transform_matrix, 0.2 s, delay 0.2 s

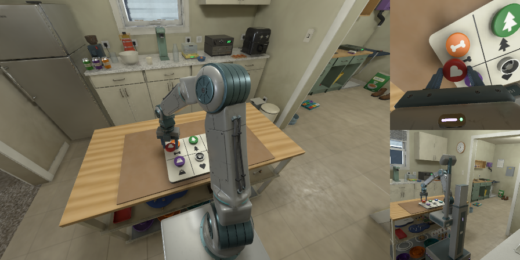R 482 114 89, -8 3 -100, -36 -93 0, 58. Base. Camera 2 125 651, 69 -22 -69, -30 -95 0
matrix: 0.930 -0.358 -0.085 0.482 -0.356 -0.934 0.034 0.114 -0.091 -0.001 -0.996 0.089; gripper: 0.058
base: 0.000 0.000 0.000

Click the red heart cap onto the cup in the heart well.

matrix: 0.861 0.482 -0.163 0.423 0.475 -0.876 -0.082 0.011 -0.182 -0.007 -0.983 0.089; gripper: 0.049
